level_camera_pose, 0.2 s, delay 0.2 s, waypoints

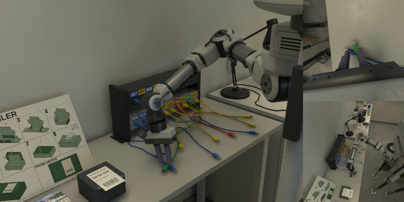R 28 653 1020, 18 97 -18, -86 24 44, 24. Camera 1457, -1 38 93, 100 3 0
R507663505518597482414524544024

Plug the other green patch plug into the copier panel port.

R507665505514596477413523544025
